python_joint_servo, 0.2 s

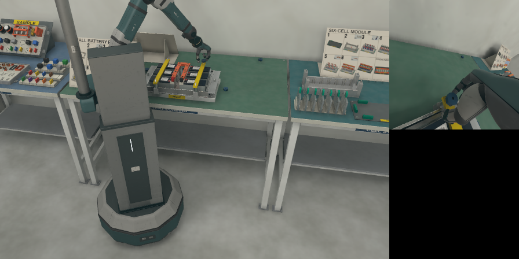R joints 69 29 112 4 10, 275 -511 977, 8 8 -99, 22 -97 -6, 24, tips 15 20 124, 15 74 125, 7 44 74. Torso joints 683. Base. Camera -1535 9 1947, 76 -19 -63, -26 -97 -1
arm.servo_j([1.210, 0.513, 1.959, 0.074, 0.173])
arm.gripper.move(0.024)
arm.move_thumb(0.015, 0.020, 0.124)
arm.move_index(0.015, 0.074, 0.125)
arm.move_middle(0.007, 0.044, 0.074)
torso.move(0.683)
base.move(0.000, 0.000, 0.000)

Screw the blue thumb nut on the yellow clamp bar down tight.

arm.servo_j([1.224, 0.497, 1.982, 0.079, 0.174])
arm.move_thumb(0.015, 0.019, 0.124)
arm.move_middle(0.007, 0.044, 0.073)
base.move(0.000, 0.000, -0.001)
